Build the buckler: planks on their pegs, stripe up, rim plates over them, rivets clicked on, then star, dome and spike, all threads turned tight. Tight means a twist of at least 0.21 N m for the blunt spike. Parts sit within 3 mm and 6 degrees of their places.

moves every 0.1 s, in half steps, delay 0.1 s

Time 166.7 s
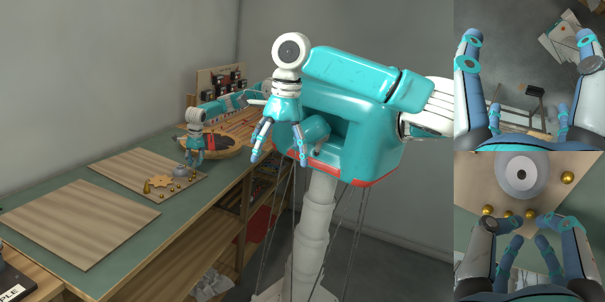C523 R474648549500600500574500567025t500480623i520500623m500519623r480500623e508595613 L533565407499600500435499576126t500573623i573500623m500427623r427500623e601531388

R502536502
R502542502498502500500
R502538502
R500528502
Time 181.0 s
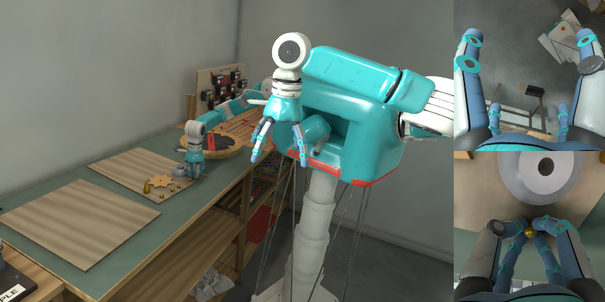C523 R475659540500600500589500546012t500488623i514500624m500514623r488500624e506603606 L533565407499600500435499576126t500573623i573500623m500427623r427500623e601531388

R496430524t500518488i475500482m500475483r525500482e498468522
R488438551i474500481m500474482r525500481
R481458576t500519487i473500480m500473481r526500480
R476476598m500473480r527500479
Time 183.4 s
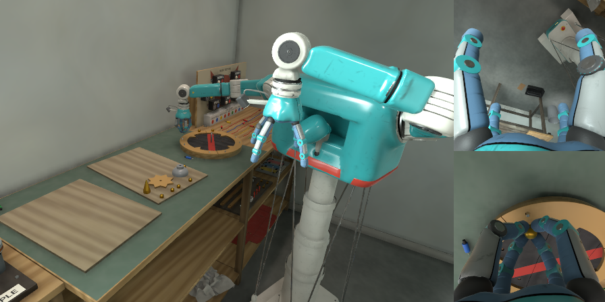C523 R450644636500600499589500545008t500490622i512500622m500512622r490500622e521579628 L533565407499600500435499576126t500573623i573500623m500427623r427500623e601531388

R498528498r527499480
R498532496r527499480
R500528498500500502500r527499480
R500520500i472499479r527499479
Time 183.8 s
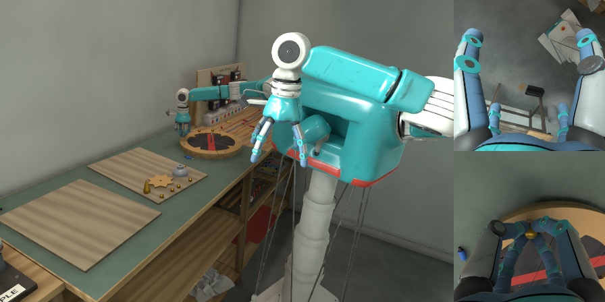C523 R450650636500600500589499545008t500490622i512500622m500512622r490500622e520582627 L533565407499600500435499576126t500573623i573500623m500427623r427500623e601531388

R500514500
R502512500
hold
hold
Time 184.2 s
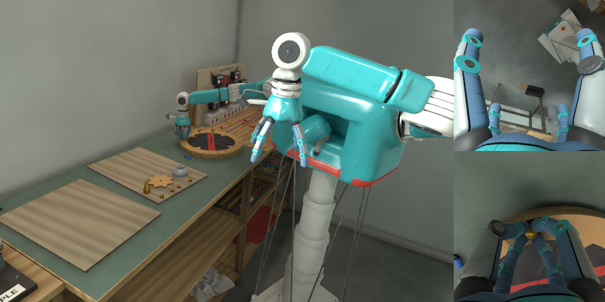C523 R449654635499600500589500545008t500491622i512500622m500512622r490500622e519584626 L533565407499600500435499576126t500573623i573500623m500427623r427500623e601531388

hold
R500498500
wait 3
Rt500516489i476499483m500476484r523499483
Rt500507496i489500494m500489494r511500494
Rt500499500i501500500m500501500r499500500
Rt500498500i502500500m500502500r498500500
Rt500497500i502500500m500503500r497500500
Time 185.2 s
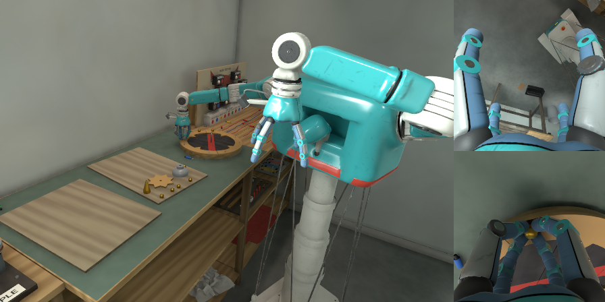C523 R449654635499600500589500545010t500490622i513500623m500513622r489500622e519584626 L533565407499600500435499576126t500573623i573500623m500427623r427500623e601531388

Rt500497500i503500500m500503500r497500500
Rt500497500r497500500
Ri503500500
Ri502500500m500502500
R502496502i501500500
R502492502
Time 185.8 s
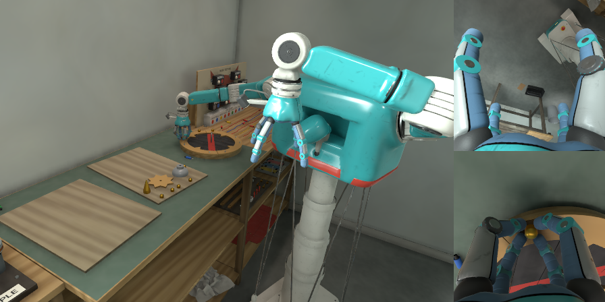C523 R449654635499600500589500545018t500485622i517500622m500517622r486500622e519584626 L533565407499600500435499576126t500573623i573500623m500427623r427500623e601531388

R502488502t500499500i499500500m500500501r498500500
R502486502t500498501i500500501r498500501
R502490502t500497501r497500501
hold
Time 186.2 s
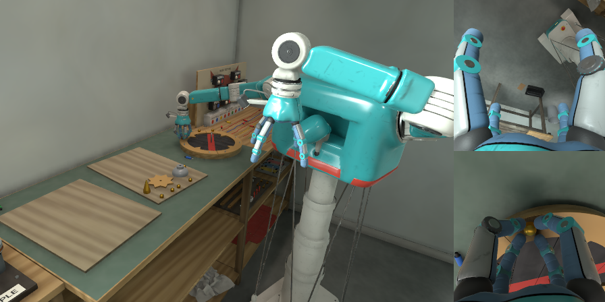C523 R449652636499600500589500545020t500484622i517500623m500518623r484500622e520583626 L533565407499600500435499576126t500573623i573500623m500427623r427500623e601531388

Ri501500500
Rm500501500
Rt500502500i497500500m500498500r502500500
Rt500505500i495500500m500495500r505500500
hold
Rt500505500i494500500m500495500r505500500
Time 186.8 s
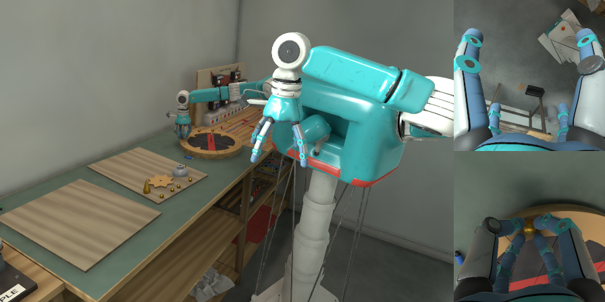C523 R450652636499600500589500545017t500485623i515500623m500515623r485500623e520583626 L533565407499600500435499576126t500573623i573500623m500427623r427500623e601531388

Rt500505500i494500500m500495500r505500500
Rt500505500i499500500m500495500r505500500
Rt500500499m500499500r503500500
Rt500509495i485500492m500487493r513500493
Rt500518488i471500481m500474481r525500482
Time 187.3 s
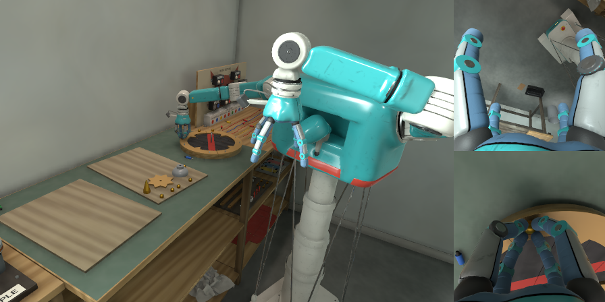C523 R449652636499600500589500545010t500488624i513500624m500512624r488500624e520583626 L533565407499600500435499576126t500573623i573500623m500427623r427500623e601531388

Rt500520487i470500479m500472479r526500480
Rt500514491i476500483m500478484r522500484
R500504500t500509494i482500488m500484489r516500489
R502510500t500505497i488500493m500490494r510500494
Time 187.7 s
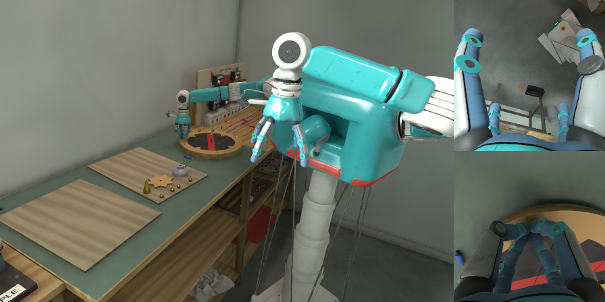C523 R449652636499600501589500545002t500493621i509500622m500509622r491500622e520582626 L533565407499600500435499576126t500573623i573500623m500427623r427500623e601531388

R502514502t500502499i493500496m500494497r505500497
R502518502
R502524502
R502526500m500494497
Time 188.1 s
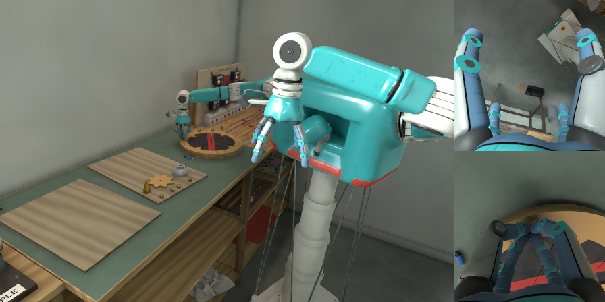C523 R449652636499600501589501546003t500492621i510500622m500509622r491500622e520583626 L533565407499600500435499576126t500573623i573500623m500427623r427500623e601531388

R502530500
R502536500
R502540502
R496504502500500500500
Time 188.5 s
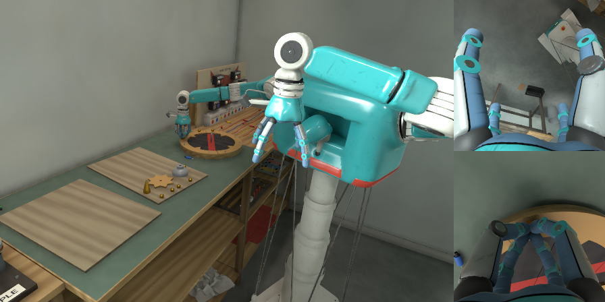C523 R449652636499600501589501546003t500492621i510500622m500509621r491500621e519583626 L534565406499600500435499576126t500573623i573500623m500427623r427500623e601531388

hold
hold
hold
R496506502
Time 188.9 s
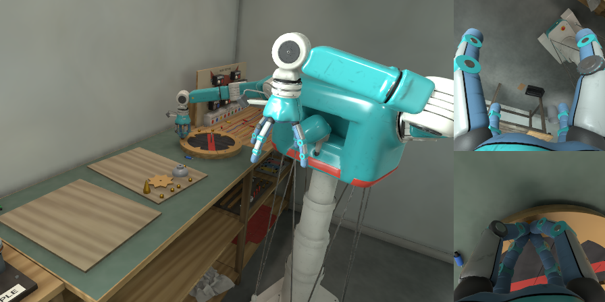C523 R449652636499600501589500546003t500492621i509500622m500509622r490500622e520582626 L533565407499600500435499576126t500573623i573500623m500427623r427500623e601531388

hold
Rt500502499i493500497m500494497
R496498502t500501500i497500499m500497499r503500499
R496484500498500500500t500499500i501500500m500501500r499500500
R499470488498500498500t500498500i502500500m500502500r498500500
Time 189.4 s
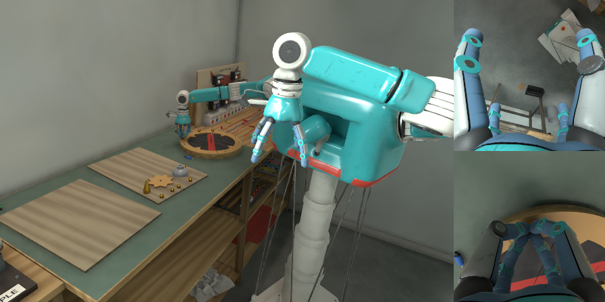C523 R449652636499600501589500546004t500492621i509500622m500509622r490500622e520582626 L533565407499600500435499576126t500573623i573500623m500427623r427500623e601531388

R507458467498500498500t500495500i505500500m500505500r495500500
R515466444t500491501i509500501m500509501r492500501
R518484426t500491501m500508501r492500501
R522496406t500493501i507500501m500506501e514508505
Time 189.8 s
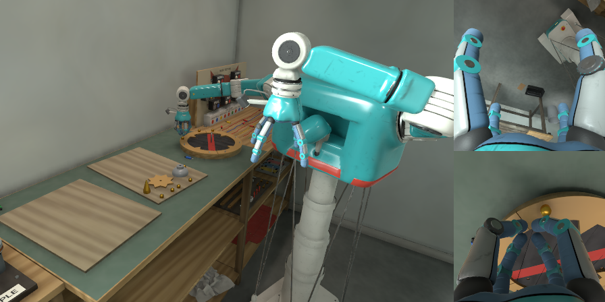C523 R451645627500600500589500546015t500486622i514500622m500514622r485500622e522578628 L533565407499600500435499576126t500573623i573500623m500427623r427500623e601531388

R526498387t500496501m500504501e510514501
R528498379
R529498375r499500500
R527498375
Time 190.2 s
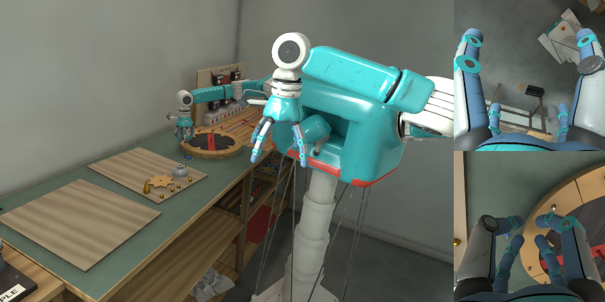C523 R456645603500600500589500546025t500481623i519500623m500519623r481500623e523580629 L533565407499600500435499576126t500573623i573500623m500427623r427500623e601531388

R527498377
R527498375
R527498377e459530465
R527498377
